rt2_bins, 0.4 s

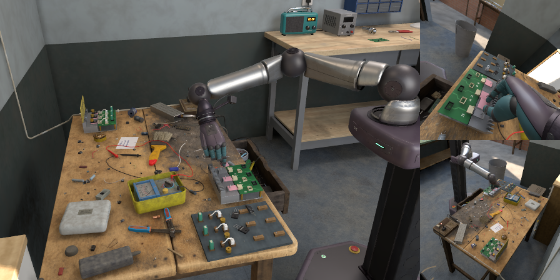R 553 -157 84, -20 2 -98, 6 100 0, 1, tips 15 35 125, 16 57 126, 7 45 65, -10 42 58, -22 41 53. Base. Camera 860 867 714, -22 -86 -46, -97 25 -1

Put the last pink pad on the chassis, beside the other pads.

0 128 124 124 128 129 130 255 128 125 129 128 131 129 128 128 129 128 128 129 128 128 128 128 128 128
